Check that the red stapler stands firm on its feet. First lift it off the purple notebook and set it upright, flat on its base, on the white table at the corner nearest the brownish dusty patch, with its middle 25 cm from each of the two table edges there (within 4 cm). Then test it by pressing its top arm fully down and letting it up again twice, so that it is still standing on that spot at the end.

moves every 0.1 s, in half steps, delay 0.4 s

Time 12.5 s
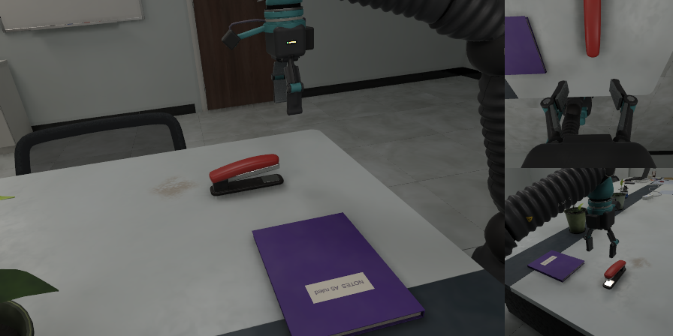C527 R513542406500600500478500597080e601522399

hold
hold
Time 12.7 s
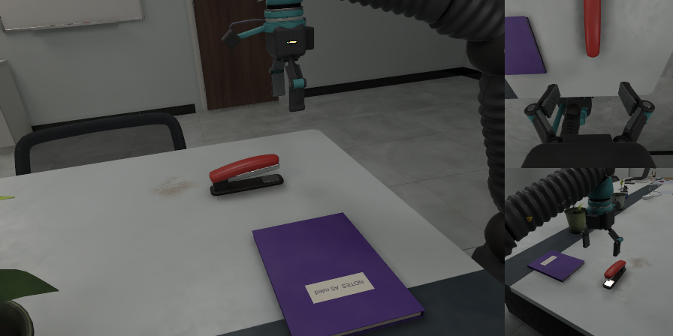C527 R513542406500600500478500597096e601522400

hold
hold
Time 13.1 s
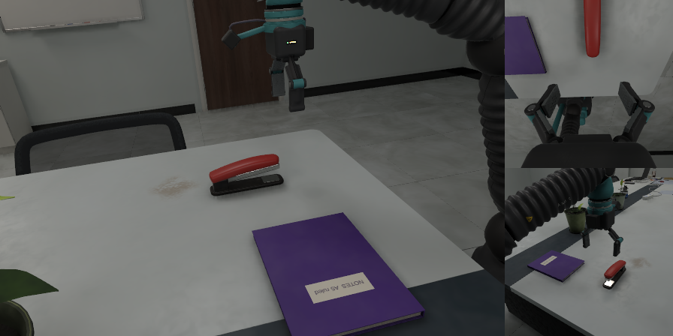C527 R513542406500600500478500597096e601522400

hold
hold
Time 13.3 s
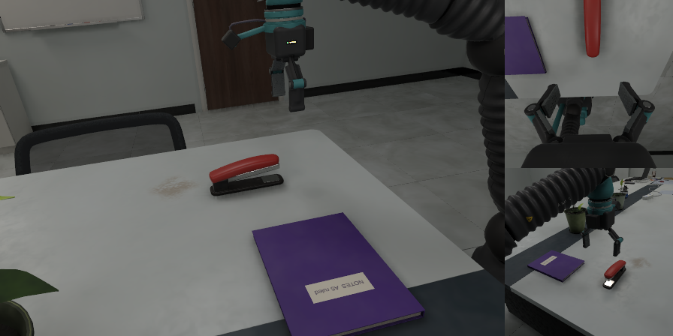C527 R513542406500600500478500597096e601522400

hold
hold
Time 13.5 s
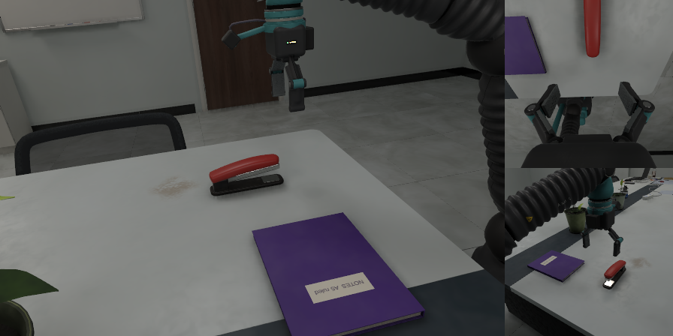C527 R513542406500600500478500597096e601522400

done
